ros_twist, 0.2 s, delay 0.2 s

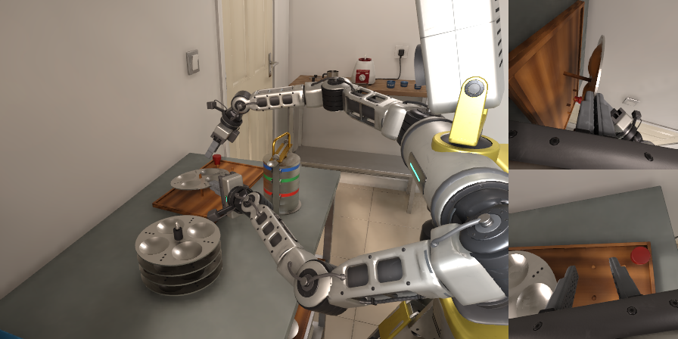R 633 -491 93, 55 -5 -84, -10 -99 0, 46. L 568 -267 83, 69 -71 -12, 9 -8 99, 2. Base. Camera 302 654 581, 15 -89 -43, -99 -15 -2

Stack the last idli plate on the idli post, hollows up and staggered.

right_twist: {linear: {x: -0.002, y: -0.154, z: -0.022}, angular: {x: 0.01, y: -0.04, z: -0.61}}
right_gripper: {position: 0.046}
left_twist: {linear: {x: -0.008, y: 0.061, z: 0.091}, angular: {x: -0.02, y: -0.04, z: 0.00}}
left_gripper: {position: 0.000}
cmd_vel: {linear: {x: 0.000, y: 0.000}, angular: {z: 0.00}}
